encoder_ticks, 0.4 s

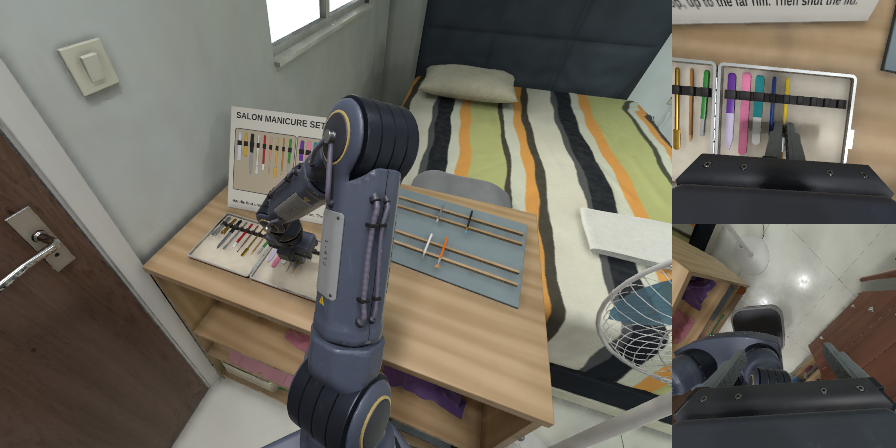R joints 24 -25 26 104 -9 98 -2, 240 -259 322, 0 0 -100, 0 -100 0, 110. L joints 30 21 -69 114 56 39 -88, 119 598 22, 19 20 -96, 72 -70 0, 5. Torso joints 443. Base. Head 67 44. Camera 2 77 660, 28 66 -70, 92 -39 0
2326,1766,2347,3234,1941,3163,2030,110,2384,2285,1259,3343,2687,2487,1047,5,443,0,0,2048,2813,2552

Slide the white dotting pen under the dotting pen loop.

2326,1766,2347,3235,1941,3163,2030,110,2374,2279,1250,3342,2677,2490,1056,20,443,0,0,2048,2813,2552
